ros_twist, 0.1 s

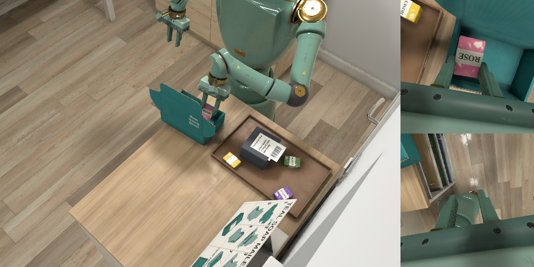R 369 -204 978, 21 0 -98, 0 -100 0, 36. L 521 112 923, 38 6 -92, 15 -99 -1, 41. Base. Camera 1219 616 2061, -43 -34 -84, -64 77 2

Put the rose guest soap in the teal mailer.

right_twist: {linear: {x: 0.000, y: 0.000, z: 0.000}, angular: {x: 0.00, y: 0.00, z: 0.00}}
right_gripper: {position: 0.036}
left_twist: {linear: {x: 0.044, y: -0.243, z: -0.036}, angular: {x: 0.02, y: -0.02, z: -0.09}}
left_gripper: {position: 0.033}
cmd_vel: {linear: {x: 0.000, y: 0.000}, angular: {z: 0.00}}
